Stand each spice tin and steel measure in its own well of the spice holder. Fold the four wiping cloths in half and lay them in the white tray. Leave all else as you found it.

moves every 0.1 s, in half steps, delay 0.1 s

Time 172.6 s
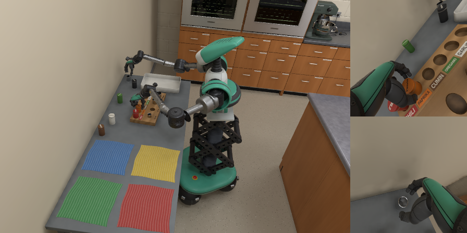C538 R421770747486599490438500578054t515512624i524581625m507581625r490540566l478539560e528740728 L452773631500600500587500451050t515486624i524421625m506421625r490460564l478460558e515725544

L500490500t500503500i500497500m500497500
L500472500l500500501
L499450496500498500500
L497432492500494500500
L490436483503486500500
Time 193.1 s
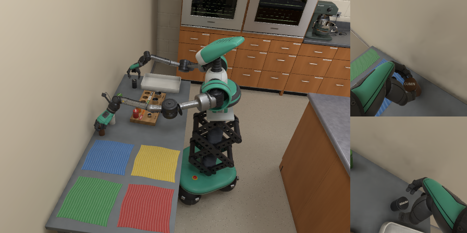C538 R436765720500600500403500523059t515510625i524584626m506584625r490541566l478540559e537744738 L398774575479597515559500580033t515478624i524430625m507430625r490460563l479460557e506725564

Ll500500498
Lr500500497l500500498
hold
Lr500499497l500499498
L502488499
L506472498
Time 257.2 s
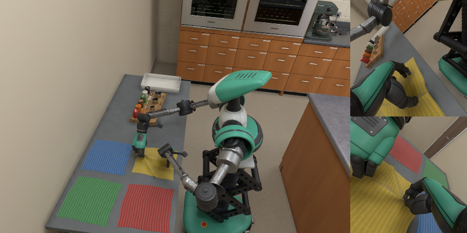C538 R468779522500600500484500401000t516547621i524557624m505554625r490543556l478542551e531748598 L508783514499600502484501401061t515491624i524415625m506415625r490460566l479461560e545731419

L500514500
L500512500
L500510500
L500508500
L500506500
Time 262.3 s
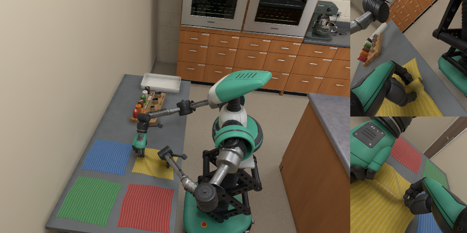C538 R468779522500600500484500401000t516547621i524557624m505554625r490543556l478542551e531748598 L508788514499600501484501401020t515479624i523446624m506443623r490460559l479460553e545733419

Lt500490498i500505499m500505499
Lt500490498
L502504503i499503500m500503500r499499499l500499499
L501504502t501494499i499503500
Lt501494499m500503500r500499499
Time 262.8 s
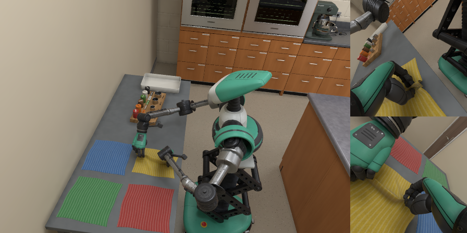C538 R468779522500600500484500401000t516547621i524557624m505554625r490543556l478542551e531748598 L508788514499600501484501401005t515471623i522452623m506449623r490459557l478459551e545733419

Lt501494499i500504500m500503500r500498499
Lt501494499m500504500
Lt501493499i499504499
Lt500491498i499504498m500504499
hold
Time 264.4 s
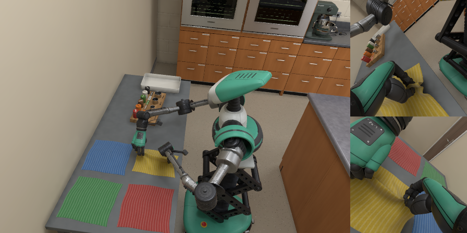C538 R467773521500600500486500401000t516547621i524557624m505554625r490543556l478542551e530746597 L508780515500600501486501401000t516468624i524454624m507454624r490457556l478458551e544731419

R498458497502496499500 L501450504499496498500
R497456500 L501450504
R500454500 L501448502
R500454500 L501448502
R500452500 L501450502
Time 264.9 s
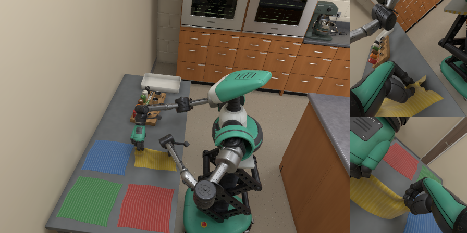C538 R467762520500600500489500401000t516547621i524557624m505554625r490543556l478542551e527740595 L508767516500600500488500401000t516468624i524454624m507454624r490457556l478458551e542728420

R500452503 L501452504
R500454507 L502454509
R500458513 L502456513e483484510
R500458520 L503460518
R502462526 L504462525
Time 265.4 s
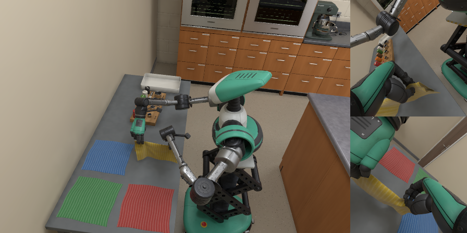C538 R467750521500600500489500401000t516547621i524557624m505554625r490543556l478542551e526734595 L509754518500600500488500401000t516468624i524454624m507454624r490457556l478458551e539725421

R504464532 L504464532
R504466535 L503466538
R503468538 L503468538
R504470539 L504468539
R504468539e501482532 L504468539
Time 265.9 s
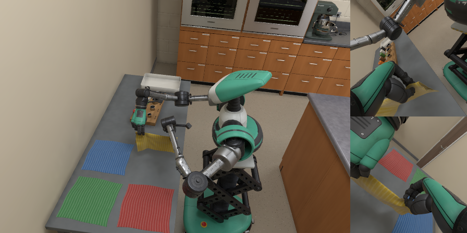C538 R468740530500600500489500401000t516547621i524557624m505554625r490543556l478542551e525731600 L510745526501600500488500401000t516468624i524454624m507454624r490457556l478458551e531723428

R504468539e503472538 L504470539
R504468539e504474535 L504468539
R505468536e504482525 L505470536
R504476532e503490518 L506476531
R502478523 L504478525
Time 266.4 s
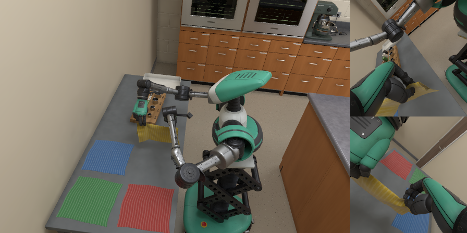C538 R469732540500600500489500401000t516547621i524557624m505554625r490543556l478542551e526726608 L511737536501600500488500401000t516468624i524454624m507454624r490457556l478458551e523720437

R502484519 L503484518
R501490512 L501490512
R501496504
hold
L502500499
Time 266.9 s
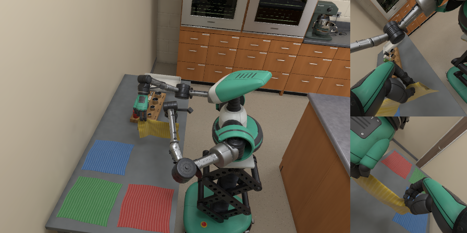C538 R469729545500600500489500401000t516547621i524557624m505554625r490543556l478542551e527724610 L511733541500600500488500401000t516468624i524454624m507454624r490457556l478458551e521718442

hold
hold
hold
hold
hold
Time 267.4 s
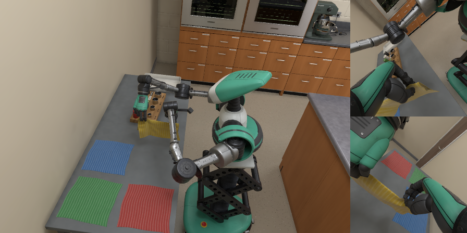C538 R469729545500600500489500401000t516547621i524557624m505554625r490543556l478542551e526724610 L511733541500600500488500401000t516468624i524454624m507454624r490457556l478458551e521718441

hold
hold
hold
hold
hold
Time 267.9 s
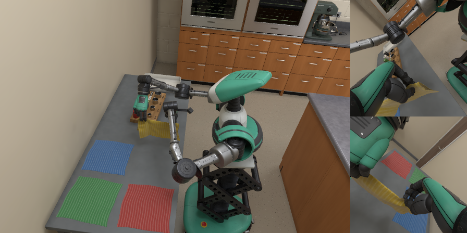C538 R469729544500600500489500401000t516547621i524557624m505554625r490543556l478542551e526724610 L511733541500600500488500401000t516468624i524454624m507454624r490457556l478458551e521718441

hold
hold
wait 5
B500498500
B501493500
B502485500
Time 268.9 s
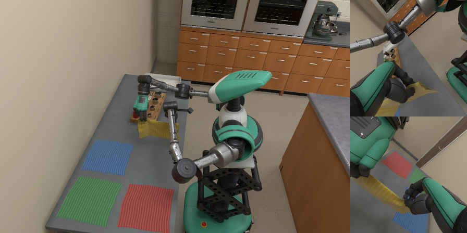C538 R469729545500600501489501401000t516547621i524557624m505554625r490543556l478542551e527724610 L511733541500600500488500401000t516468624i524454624m507454624r490457556l478458551e521718442

B503477500
R500500507497500500500 B505469500
B506462500
B506456500
B507450500
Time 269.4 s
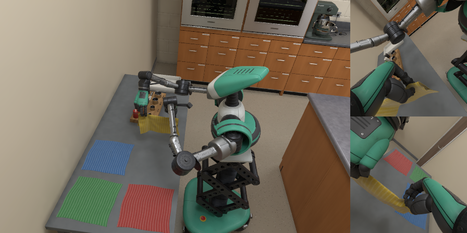C538 R469729558500600500489500401000t516547621i524557624m505554625r490543556l478542551e526724624 L511733554500600500488500401000t516468624i524454624m507454624r490457556l478458551e520718455

B508444501
B509439501
R499500506 B509435500
B510432500
B510430500
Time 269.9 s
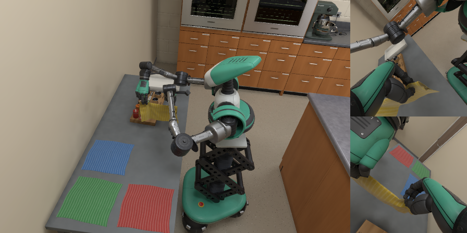C538 R468729588500600500489500401000t516547621i524557624m505554625r490543556l478542551e525724654 L510733585500600500488500401000t516468624i524454624m507454624r490457556l478458551e520718486

B510429500
B510428500
B510429500
B510430500
B510432500
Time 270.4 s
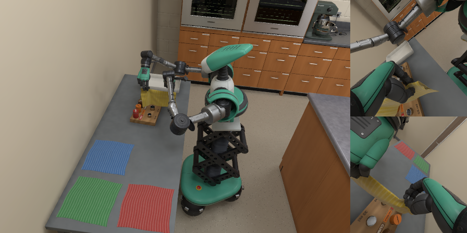C538 R467729627500600500489500401000t516547621i524557624m505554625r490543556l478542551e524724693 L509733623500600500489500401000t516468624i524454624m507454624r490457556l478458551e518718524

B510435501
B509439501
B508444500
B507449500
B506456500
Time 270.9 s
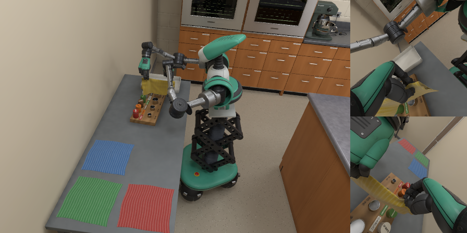C538 R466729662500600499489499401000t516547621i524557624m505554625r490543556l478542551e523724727 L508733658500600500489500401000t516468624i524454624m507454624r490457556l478458551e517718558

B505462500
B504469500
B503477500
B502485500
B501492500
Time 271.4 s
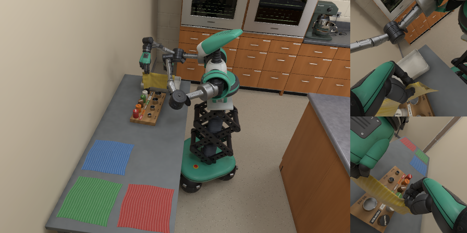C538 R465729681500600499489499401000t516547621i524557624m505554625r490543556l478542551e522724746 L507733677500600500489500401000t516468624i524454624m507454624r490457556l478458551e517718578

hold
hold
hold
hold
hold
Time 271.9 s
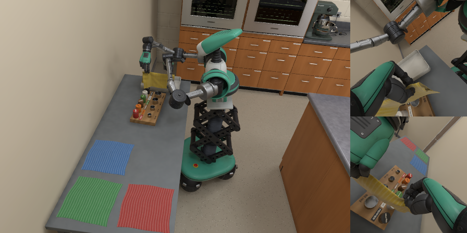C538 R465729682500600500489500401000t516547621i524557624m505554625r490543556l478542551e522724748 L507733678500600500489500401000t516468624i524454624m507454624r490457556l478458551e517718579

hold
hold
hold
hold
hold
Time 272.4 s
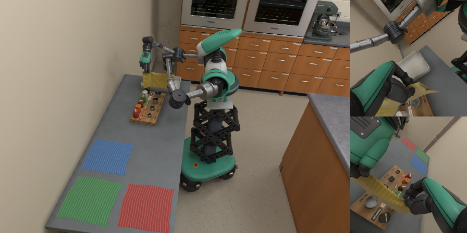C538 R465729682500600500489500401000t516547621i524557624m505554625r490543556l478542551e522724748 L507733679500600500489500401000t516468624i524454624m507454624r490457556l478458551e517718580

hold
hold
hold
hold
hold
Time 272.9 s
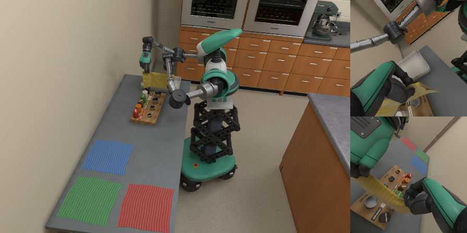C538 R465729682500600500489500401000t516547621i524557624m505554625r490543556l478542551e522724748 L507733679500600500489500401000t516468624i524454624m507454624r490457556l478458551e517718580

hold
hold
hold
hold
hold
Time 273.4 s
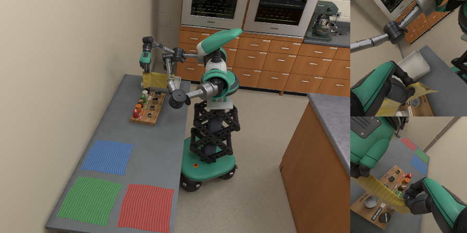C538 R465729682500600500489500401000t516547621i524557624m505554625r490543556l478542551e522724748 L507733679500600500489500401000t516468624i524454624m507454624r490457556l478458551e517718580

hold
hold
hold
hold
R500500507 L500500507
R502502516 L500502517
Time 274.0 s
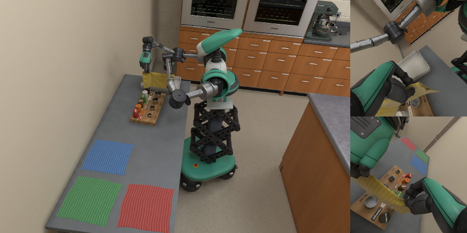C538 R465729682500600500489500401000t516547621i524557624m505554625r490543556l478542551e522724748 L507733679500600500489500401000t516468624i524454624m507454624r490457556l478458551e517718580

R502504526 L500504527
R501506534 L501504534
R500506537 L502504536
R502504536 L501504534
R502504536 L501504534
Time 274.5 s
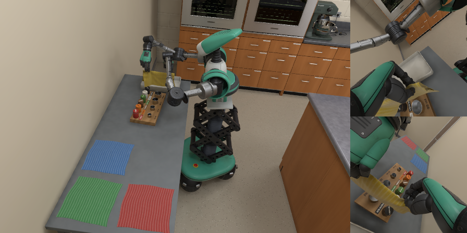C538 R466730690500600500489500401000t516547621i524557624m505554625r490543556l478542551e524726752 L507734687501600500489500401000t516468624i524454624m507454624r490457556l478458551e514718586

R502506536 L500504537
R502506536 L500506537
R501506534 L501506534
R501510532 L501510532
R503516530 L502514529
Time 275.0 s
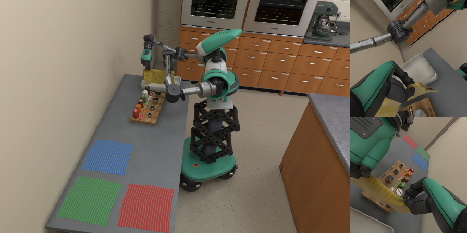C538 R466732700500600499489499401000t516547621i524557624m505554625r490543556l478542551e527728758 L507736696501600500489500401000t516468624i524454624m507454624r490457556l478458551e510718594

R503522528 L502522526
R504524525 L504526525
R504528522 L502526523501500502500e497504512
R504528522 L502528523
R502528523 L504528522
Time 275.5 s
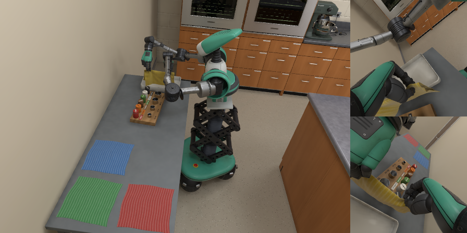C538 R467739707500600500489500401000t516547621i524557624m505554625r490543556l478542551e530732762 L508742703500600500489500401000t516468624i524454624m507454624r490457556l478458551e509719599

R501526522 L504528522
R503528520 L503526520
R503528520 L502528519
R503530518 L503532518
R504532515 L502532516
